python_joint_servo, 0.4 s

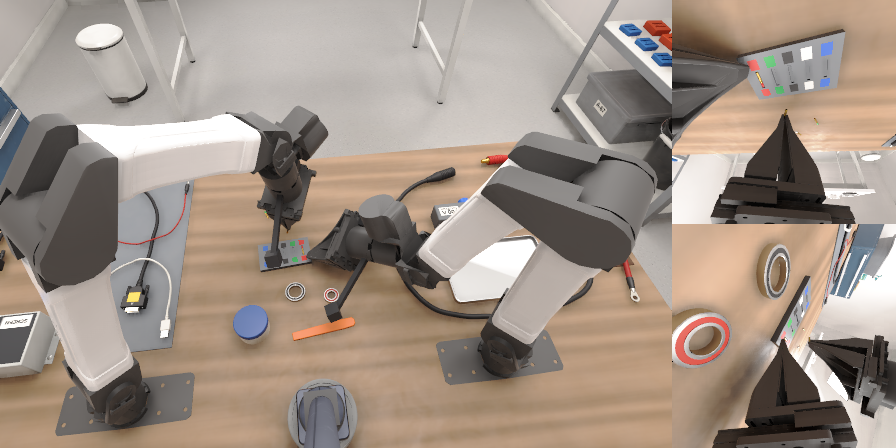R joints 45 4 161 -47 85 66, 281 -6 837, 57 67 -47, 0 57 82, 0. L joints 46 19 99 45 100 24, 338 33 865, 33 -8 -94, 34 94 4, 2. Camera -88 -9 1455, 58 -7 -81, -12 -99 0
right.servo_j([0.781, 0.075, 2.808, -0.820, 1.491, 1.155])
right.gripper.move(0.000)
left.servo_j([0.798, 0.340, 1.724, 0.782, 1.752, 0.422])
left.gripper.move(0.002)

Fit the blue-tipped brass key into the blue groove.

left.servo_j([0.832, 0.114, 2.034, 0.695, 1.918, 0.834])
left.gripper.move(0.000)
